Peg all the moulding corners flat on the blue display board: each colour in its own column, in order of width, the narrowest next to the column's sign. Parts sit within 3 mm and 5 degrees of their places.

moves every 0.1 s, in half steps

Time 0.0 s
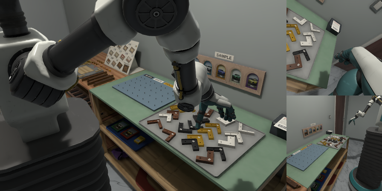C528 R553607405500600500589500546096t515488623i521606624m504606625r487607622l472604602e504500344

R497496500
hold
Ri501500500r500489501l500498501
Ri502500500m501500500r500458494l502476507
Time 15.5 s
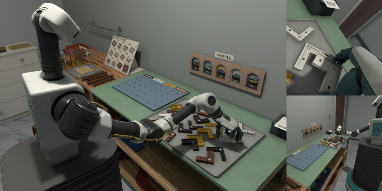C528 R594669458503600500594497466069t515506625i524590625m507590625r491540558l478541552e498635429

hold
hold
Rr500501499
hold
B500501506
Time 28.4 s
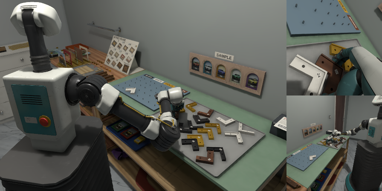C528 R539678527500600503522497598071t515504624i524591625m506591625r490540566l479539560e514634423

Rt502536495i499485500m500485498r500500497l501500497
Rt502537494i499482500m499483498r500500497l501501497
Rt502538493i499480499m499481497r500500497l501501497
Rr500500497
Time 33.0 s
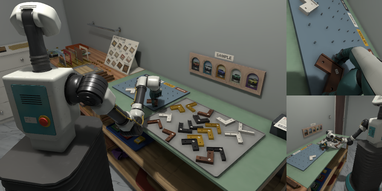C528 R510677563500600502511498599070t515505624i524591625m506591625r490542556l478542551e478654469

Rt500497500i500503500m500503500
R497496498t500496500i500505500m500505500
R497490498t500490499i500509500m500510500r500500503l500498504
R498478499t500492500i500504500m500505500r500499504l500499503
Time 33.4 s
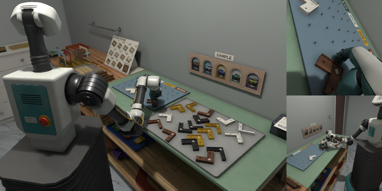C528 R510676562500600502511498599087t515497624i524599625m506599625r490542558l478540553e478654469

R498468499t500497500i500499500m500499500r500498507l501498506
R498458499t500502500r500500504l501500503
R498456499r500500503l500500503
R498466499t500501500r500500502l500500502
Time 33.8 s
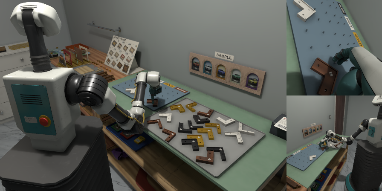C528 R510669563500600502511498599084t515497624i524596625m506596625r490541563l478540557e479653470

Rr500500502
Rr500500502
Rl501500501
Rr500499501
R509496495500498500500r500499501
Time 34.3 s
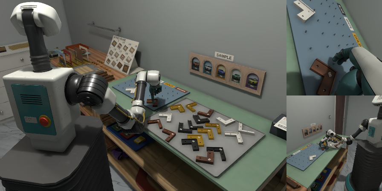C528 R510668562500600502511498599084t515497624i524596625m506596625r490541566l479539559e480653471

R530496488500494500500
R557496478500488500500
R582498469501482498500
R595496462501480498500
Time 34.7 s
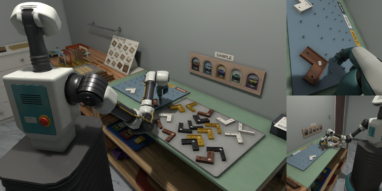C528 R523668558501600502501498600084t515497624i524596625m506596625r490540566l479539559e490649466

R597496456502478501500
R593494455502478501500
R591494451500480500500
R581498454501484498500
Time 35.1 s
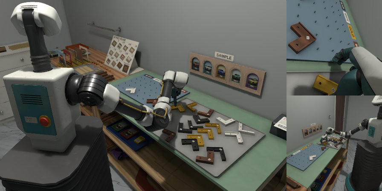C528 R542668548500600502487498599084t515497624i524596625m506596625r490540566l479539559e507639458

R563506457501488498500
R540510470501492498500
R517508485500496500500
R502504497
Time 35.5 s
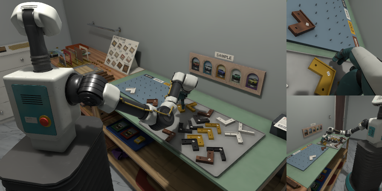C528 R550670544500600503482497598084t515497624i524596625m506596625r490540566l479539559e512634454

hold
hold
R497496498
hold
R497498498
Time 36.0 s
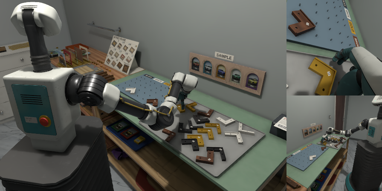C528 R550671544500600503482497598084t515497624i524596625m506596625r490540566l479539559e512635454

R498508499500498500500
R500518500
R500522500
R498520499
